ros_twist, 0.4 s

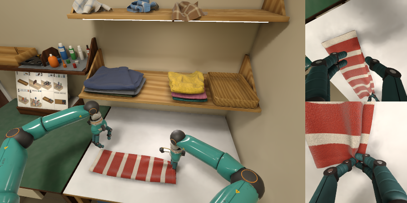R 527 -250 808, 5 0 -100, 100 0 5, 0, tips 0 -8 146, 12 5 147, -12 4 147. L 562 147 896, -4 -10 -99, 91 -42 0, 43, tips 0 30 146, 12 -30 146, -12 -29 146. Base. Camera 38 -206 1601, 79 12 -60, 14 -99 -1

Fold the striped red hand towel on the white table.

right_twist: {linear: {x: -0.014, y: 0.001, z: -0.003}, angular: {x: 0.00, y: -0.04, z: 0.00}}
right_gripper: {position: 0.000}
right_thumb: {thumb_x: 0.000, thumb_y: 0.000, thumb_z: 0.000}
right_index: {index_x: 0.000, index_y: 0.000, index_z: 0.000}
right_middle: {middle_x: 0.000, middle_y: 0.000, middle_z: 0.000}
left_twist: {linear: {x: 0.000, y: 0.000, z: 0.000}, angular: {x: 0.00, y: 0.00, z: 0.00}}
left_gripper: {position: 0.042}
left_thumb: {thumb_x: 0.000, thumb_y: 0.000, thumb_z: 0.000}
left_index: {index_x: 0.000, index_y: 0.000, index_z: 0.000}
left_middle: {middle_x: 0.000, middle_y: 0.000, middle_z: 0.000}
cmd_vel: {linear: {x: 0.000, y: 0.000}, angular: {z: 0.000}}
